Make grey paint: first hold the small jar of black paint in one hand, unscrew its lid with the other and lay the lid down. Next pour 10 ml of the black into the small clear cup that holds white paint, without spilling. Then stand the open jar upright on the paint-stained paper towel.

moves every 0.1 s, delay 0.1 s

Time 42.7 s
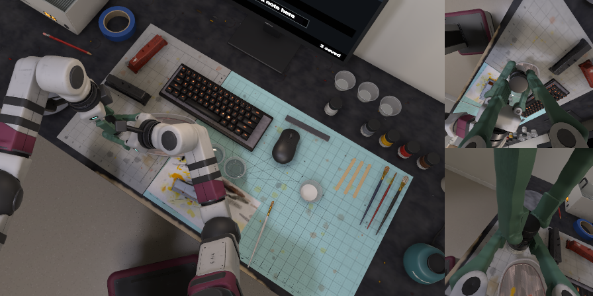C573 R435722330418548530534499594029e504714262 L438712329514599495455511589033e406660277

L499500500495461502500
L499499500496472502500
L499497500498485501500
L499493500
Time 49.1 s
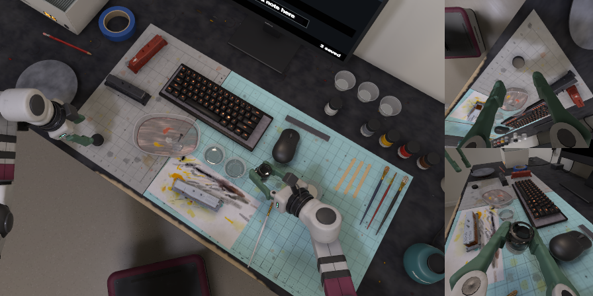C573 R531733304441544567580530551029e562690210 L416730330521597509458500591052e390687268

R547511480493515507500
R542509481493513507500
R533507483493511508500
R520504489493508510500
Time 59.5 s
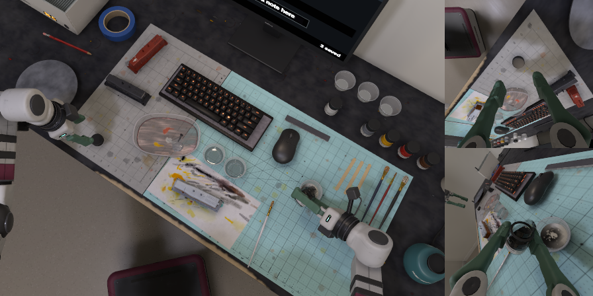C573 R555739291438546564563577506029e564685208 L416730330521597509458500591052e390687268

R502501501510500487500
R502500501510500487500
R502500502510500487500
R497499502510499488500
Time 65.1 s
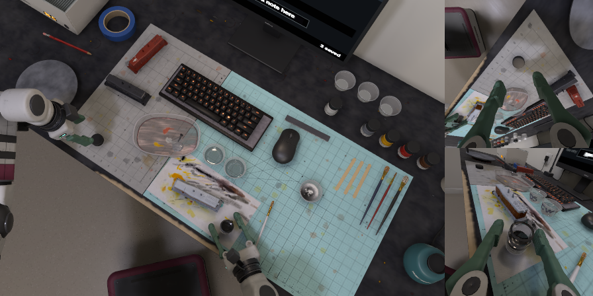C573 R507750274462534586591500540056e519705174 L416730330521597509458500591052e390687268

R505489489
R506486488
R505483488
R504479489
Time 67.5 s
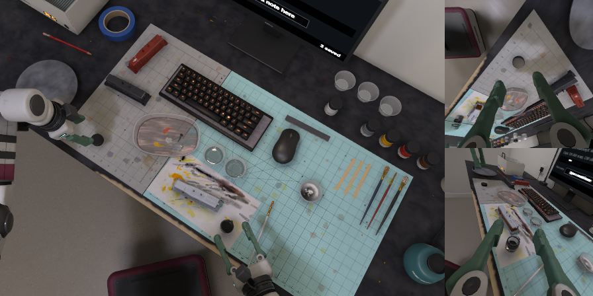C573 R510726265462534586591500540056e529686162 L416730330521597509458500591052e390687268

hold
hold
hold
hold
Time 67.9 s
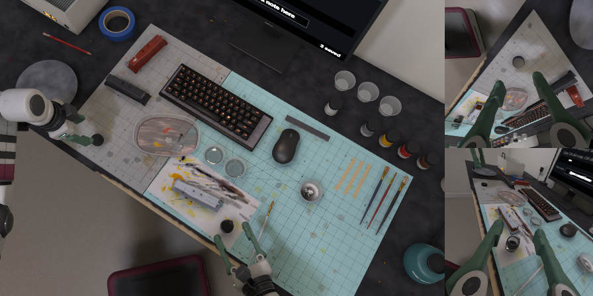C573 R511726265462534586591500540056e529686162 L416730330521597509458500591052e390687268

hold
hold
hold
hold
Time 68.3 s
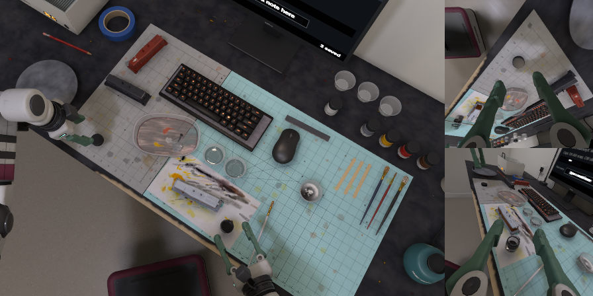C573 R511726265462534586591500540056e529686162 L416730330521597509458500591052e390687268

hold
hold
hold
hold
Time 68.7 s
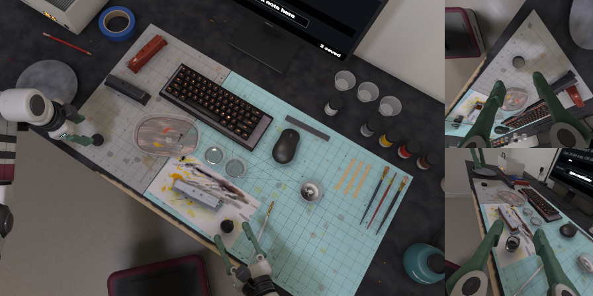C573 R511726265462534586591500540056e529686162 L416730330521597509458500591052e390687268

done
